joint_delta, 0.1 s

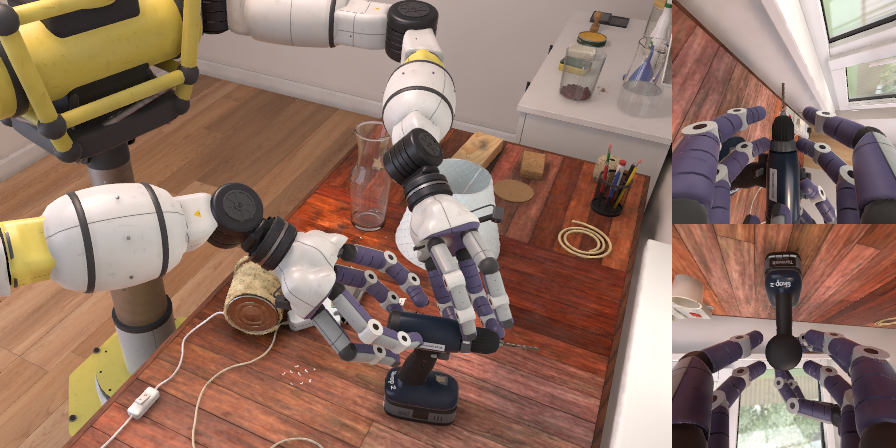R joints 92 32 -100 104 36 -46 -20, 907 -34 200, 75 40 -53, -47 88 0, 68, tips 29 -47 234, 29 47 235, -29 47 234, -29 -45 234. L joints 89 30 -97 89 -143 33 45, 1011 45 207, 77 -45 -46, 24 -46 86, 60, tips 29 43 235, 29 -42 234, -29 -36 232, -29 34 231. Torso joints 587. Camera 1280 -681 967, -50 62 -60, 77 64 2

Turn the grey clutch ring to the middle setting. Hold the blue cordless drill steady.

R500500500500501500500498t500501500i500499500m500500500r500499500 L501501499501503498499501t500500499i500499500m500500501r500503502
